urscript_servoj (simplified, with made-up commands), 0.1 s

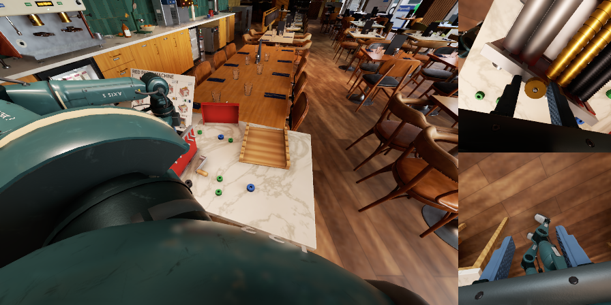R joints 76 107 -68 131 -81 95 -100, 256 -425 253, -3 0 -100, -82 -57 3, 59. L joints 82 118 -91 118 -90 81 -38, 216 532 175, 0 -1 -100, 61 79 -1, 37. Torso joints 488. Base. Head 48 46. Camera 83 60 567, 46 52 -72, 75 -66 0
right: servoj([1.3251, 1.8657, -1.1871, 2.2783, -1.4120, 1.6655, -1.7495])
right: rq_move(119)
left: servoj([1.4330, 2.0679, -1.5953, 2.0622, -1.5762, 1.4160, -0.6615])
left: rq_move(169)
set_torso([0.488])
set_base([0.000, 0.000, 0.0000])
set_head([0.8442, 0.8045])

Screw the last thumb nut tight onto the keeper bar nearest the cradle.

right: servoj([1.3234, 1.8661, -1.1907, 2.2793, -1.4151, 1.6608, -1.7494])
left: servoj([1.4495, 2.0693, -1.6103, 2.0612, -1.5814, 1.4165, -0.1928])
set_torso([0.490])
set_base([0.000, 0.000, -0.0001])
set_head([0.8417, 0.8045])
